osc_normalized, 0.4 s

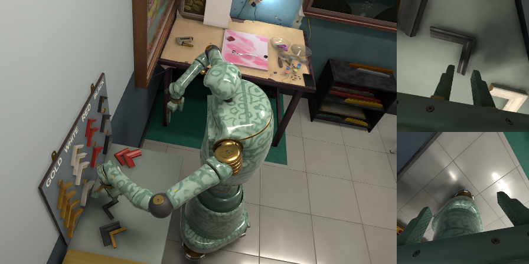R 300 -377 -8, 0 1 -100, -56 -83 0, 110. L 555 248 57, -1 0 -100, 67 -75 0, 29. Base. Camera 322 1000 1389, -9 -67 -74, -99 0 12

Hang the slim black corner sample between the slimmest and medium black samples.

[0.000, 0.000, 0.000, 0.000, 0.000, 0.000, -1.00, -0.010, -0.012, -0.169, -0.003, -0.008, -0.001, 0.48, 0.000, 0.000, 0.000]
